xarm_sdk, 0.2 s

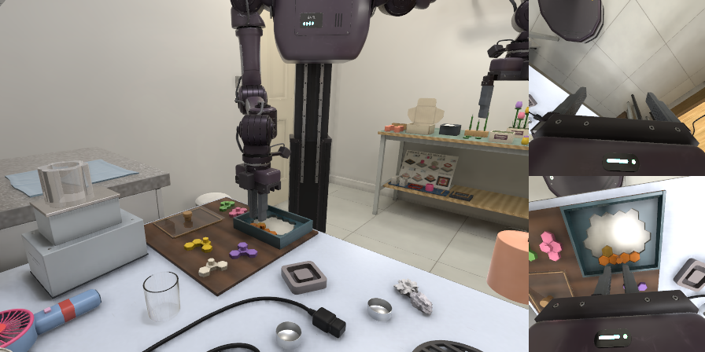R 433 -170 65, 0 0 -100, 67 74 0, 20. L 361 423 305, 0 0 -100, 0 100 0, 110. Base. Camera 1109 -116 370, -96 -5 -29, -5 100 0
right.set_servo_cartesian([433.5, -170.2, 65.2, -180.0, 0.0, 137.6])
right.set_gripper_position(157)
left.set_servo_cartesian([360.7, 423.0, 304.9, -179.9, -0.1, -180.0])
left.set_gripper_position(850)
base.move(0.0, 0.0, 0.0)

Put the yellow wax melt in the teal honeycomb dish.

right.set_servo_cartesian([454.6, -211.3, 69.8, -179.9, 0.0, 128.1])
right.set_gripper_position(235)
left.set_servo_cartesian([361.1, 422.9, 304.8, -179.9, -0.1, -180.0])
base.move(0.0, 0.2, 0.0)
